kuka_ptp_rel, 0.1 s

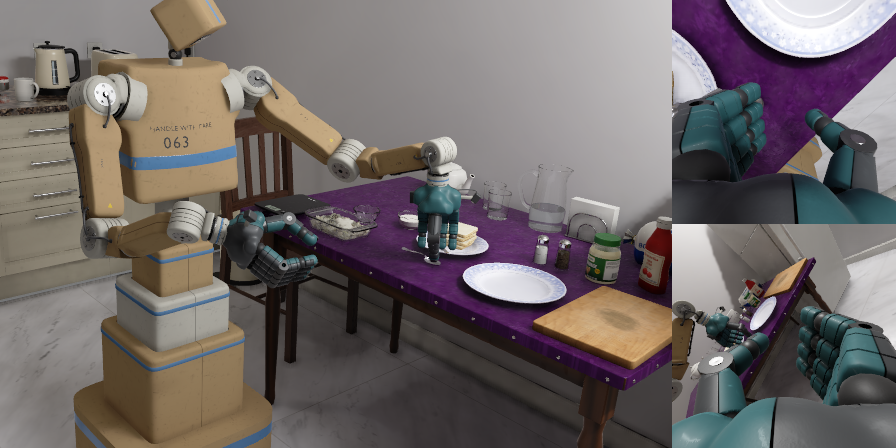R joints 24 11 97 -114 61 -92, 655 -47 178, 56 79 -25, 47 -55 -69, 44, tips 0 -36 180, 43 33 183, 14 33 183, -14 33 183, -43 33 183. L joints 44 37 67 -150 108 -57, 623 458 80, 4 6 -100, 58 -82 -3, 62, tips 0 46 180, 43 -42 184, 14 -42 184, -14 -42 184, -43 -42 184. Torso joints 445. Camera 1826 -1061 765, -69 65 -32, 67 74 6

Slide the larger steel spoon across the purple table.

R: GRIP(44.6)
L: PTP_REL {A1 -0.86, A2 0.47, A3 1.33, A4 0.56, A5 0.09, A6 -3.78}
L: GRIP(62.6)
